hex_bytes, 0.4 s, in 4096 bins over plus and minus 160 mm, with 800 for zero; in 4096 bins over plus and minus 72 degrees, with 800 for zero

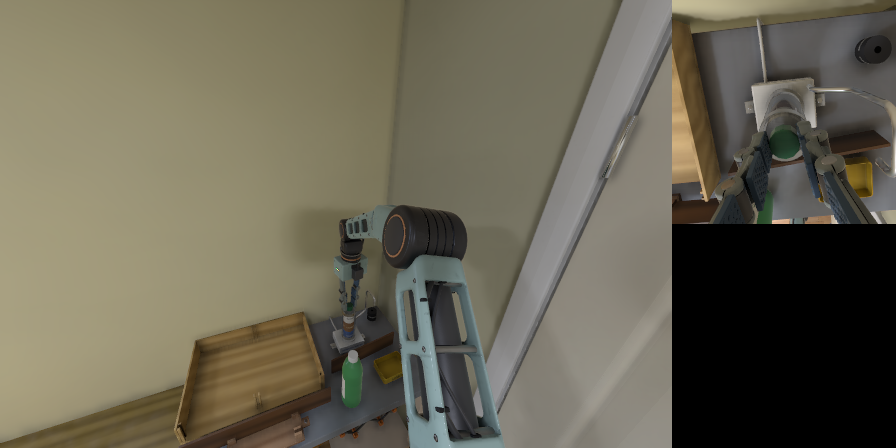R 46 552 618, -1 100 1, 87 0 50, 27. Base. Camera 741, 0 38 92, 100 0 0

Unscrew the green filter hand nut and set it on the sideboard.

7FF7FC7F97FD7FE2DADE1800800800
